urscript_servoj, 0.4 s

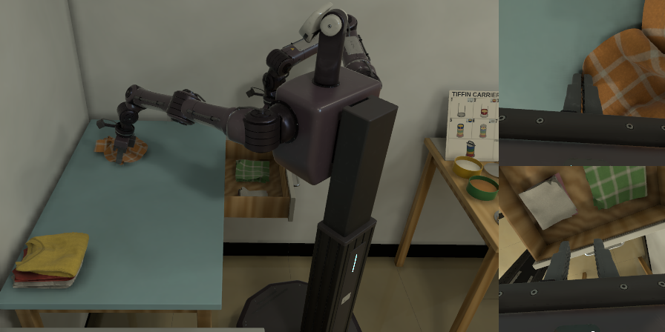R joints 115 36 -112 126 -70 15 -35, 364 -104 988, -4 5 -100, 54 -84 -7, 30. L joints 85 12 -130 19 -63 23 -21, 698 362 876, 16 20 -97, 78 -63 0, 2. Torso joints 747. Base. Camera -686 975 1868, 60 -56 -57, -66 -75 4
servoj([2.0145, 0.6368, -1.9584, 2.2001, -1.2174, 0.2544, -0.6044]) # right
rq_move(185) # right
servoj([1.4877, 0.2152, -2.2738, 0.3253, -1.0915, 0.3961, -0.3589]) # left
rq_move(250) # left
set_torso([0.747])
set_base([0.000, 0.000, 0.0000])

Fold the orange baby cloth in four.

servoj([2.0151, 0.6376, -1.9578, 2.2025, -1.2176, 0.2540, -0.6028]) # right
servoj([1.5650, 0.2767, -2.2067, 0.4430, -1.1463, 0.3222, -0.3700]) # left
rq_move(255) # left
set_base([0.000, 0.000, 0.0001])
